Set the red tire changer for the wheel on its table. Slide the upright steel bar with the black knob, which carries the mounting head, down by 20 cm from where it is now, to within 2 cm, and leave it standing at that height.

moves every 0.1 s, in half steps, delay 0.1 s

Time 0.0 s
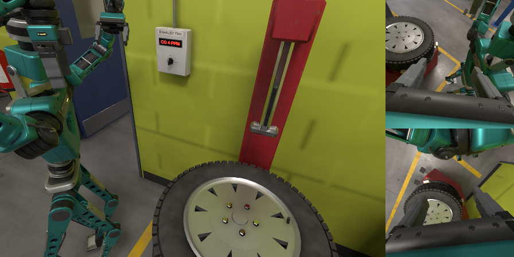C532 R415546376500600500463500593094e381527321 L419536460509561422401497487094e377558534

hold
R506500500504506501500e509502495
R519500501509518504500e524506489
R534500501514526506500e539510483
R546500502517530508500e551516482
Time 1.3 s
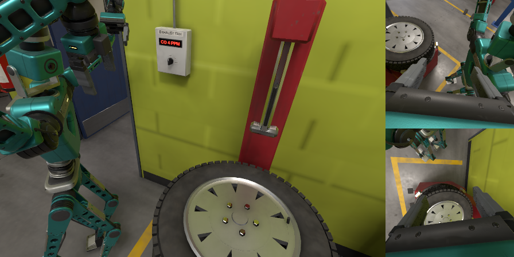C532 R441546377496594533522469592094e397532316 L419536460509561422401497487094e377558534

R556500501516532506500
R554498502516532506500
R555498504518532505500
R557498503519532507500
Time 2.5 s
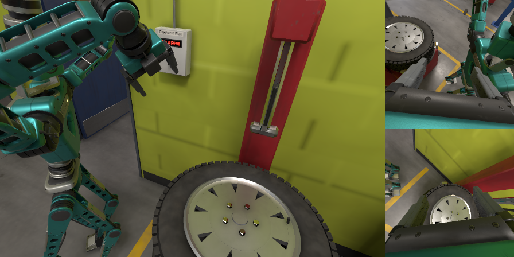C532 R479545378520575563580450534094e407534316 L419536460509561422401497487094e377558534

R558500501519532507500
R558500501519532507500
R558500501518532505500
R558500501516532506500
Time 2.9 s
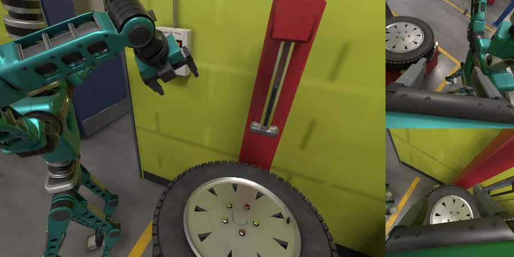C532 R493545378532568566588452506094e411535317 L419536460509561422401497487094e377558534

R558500501517532508500
R558502501519532507489
R558504501518534505500
R558502501516534506479e517500510
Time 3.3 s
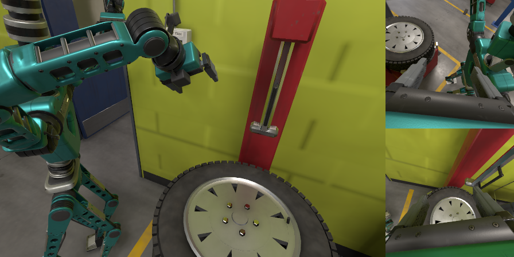C532 R506545378545561566588459478089e414534320 L419536460509561422401497487094e377558534

R558502501516532506500e522502511
R558504501518532505487e522504511
R558506501519532507500e523502514
R556504501519532507487e525502516
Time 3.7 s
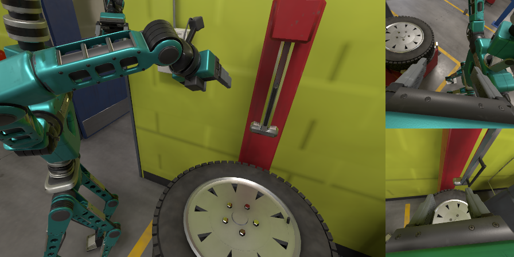C532 R519546379558555560581468452062e419534322 L419536460509561422401497487094e377558534

R556506501516532506500e524500518
R556508501516532506487e525502522
R555508504518532505500e527504524
R555510504519532507488e530504525
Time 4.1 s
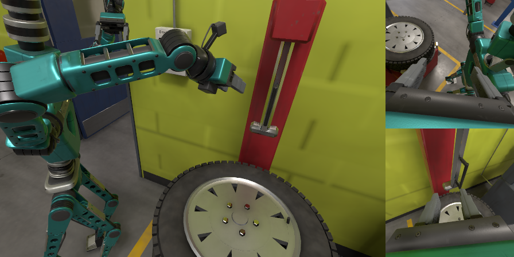C532 R531548379569551552568480430041e424534327 L419537460509561422401497487094e377558534

R551512505519532507500e528502526
R547512504516534506500e524500527
R539512506516530506500e520500528
R529512507514526505500e515498525
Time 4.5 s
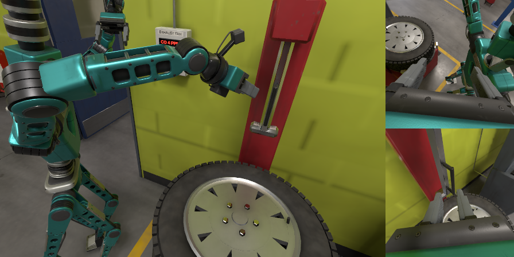C532 R542550380577549540549494413030e431535333 L419536460509561422401497487094e377558534

R518510503509518504500
hold
hold
R502500501
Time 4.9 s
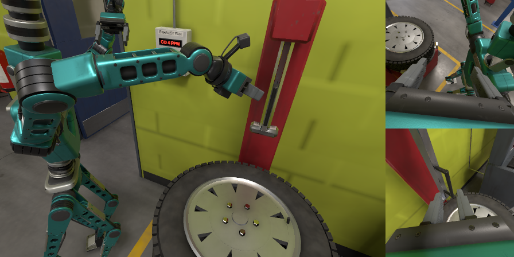C532 R546552381580548535540500408030e433535337 L419536460509561422401497487094e377558534

R522510511e523516508
R541520520e544532515
R554530524e554542524
R557532526e555546535
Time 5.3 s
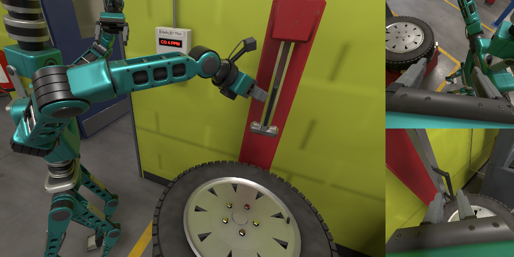C532 R552555384580549535540500408030e438538338 L419536460509561422401497487094e377558534

R550530524e546542539
R542524517e537534536
R530516512e526524528
R521512509500500500470e518520520
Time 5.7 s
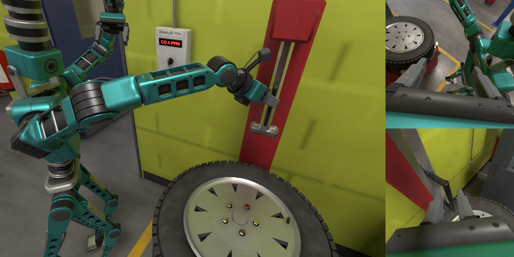C532 R562561388580549535540500408030e449547347 L419536460509561422401497487094e377558534

R512506505e510514512
R505504503e505508503
hold
hold
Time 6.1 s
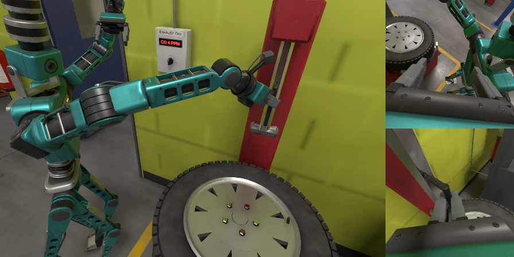C532 R565562389580549535540500408012e451551350 L419536460509561422401497487094e377558534

hold
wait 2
R499514498
R499528496
R499552496500500500500
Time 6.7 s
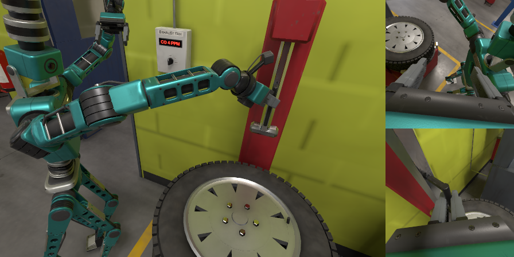C532 R565562389581548535540500408012e451551349 L419536461509561422401497487094e377558534

R501576496
R501590496
R501594496
R501598496
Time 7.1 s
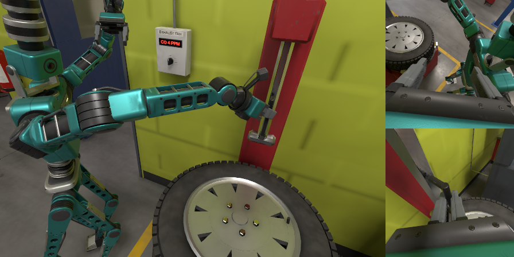C532 R565574389582546535540500408012e451552345 L419536461509561422401498487094e377558534

R501600496
R501600496
R501600496
R501600496
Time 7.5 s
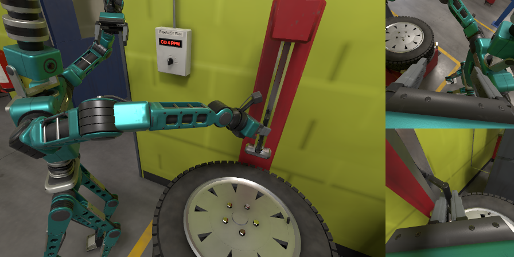C532 R565590389582545535540500408012e452555343 L418536461509561422401498487094e377558534

R501600496
R501594496
R501584496
R501570496
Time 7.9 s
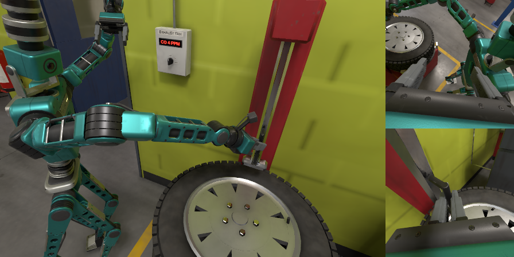C532 R564606389582545536540500408012e454560343 L418536460509561422401498487094e377558534

R501556496
R501542496
hold
hold
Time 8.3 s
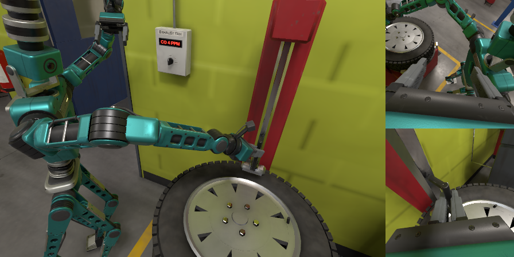C532 R564612389582546536540500408012e455562344 L418536460509561422401498487094e377558534

hold
R501520496498500507518
R501516496
R501512496
R502494499
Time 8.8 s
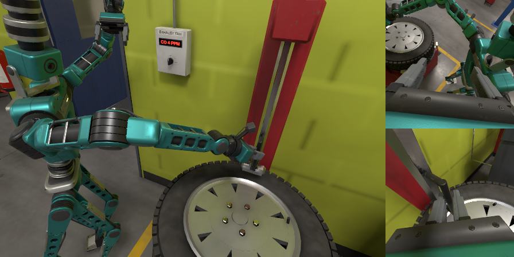C532 R565614389580548535540500408022e456563344 L419536460509561422401497487094e377558534

R498490501
R496490499
R488488493
R472482489
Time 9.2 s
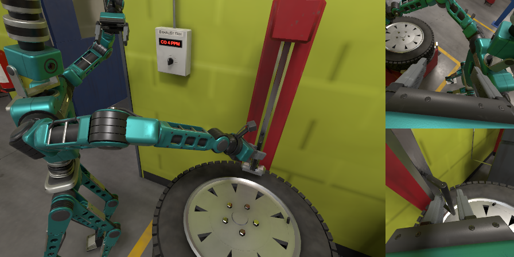C532 R564612388580548535540500408030e455562344 L419536460509561422401497487094e377558534

R451470480
R437462474500500500519
R429458470
R427458468498500501540
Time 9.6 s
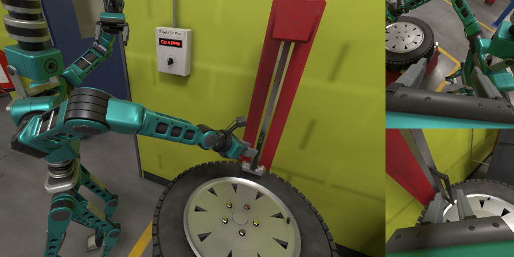C532 R553605383580548535540500408035e448549341 L419536460508561422401497487094e377558534

R436464472498500501540
R450472478500500500540
R474486488501500502537
hold
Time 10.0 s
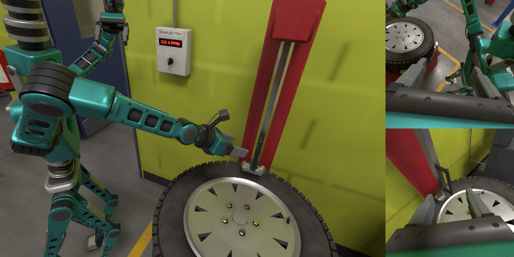C532 R540597378581548535540500408071e435537337 L419536460509561422401497487094e377558534

hold
hold
hold
hold
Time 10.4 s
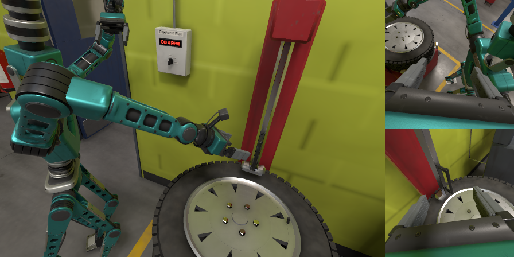C532 R540597378580549535540500408094e434537336 L419536460509561422401497487094e377558534

R500500500
hold
hold
hold
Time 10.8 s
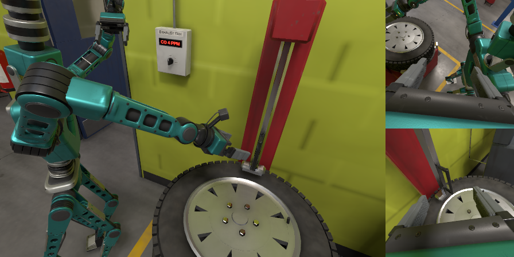C532 R540597378580549535540500408094e434537336 L419536460509561422401497487094e377558534

hold
hold
hold
hold
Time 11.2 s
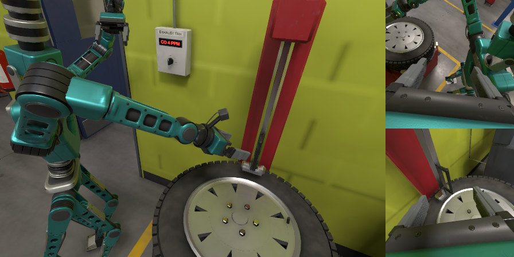C532 R540597378580549535540500408094e434537336 L419536460509561422401497487094e377558534

done
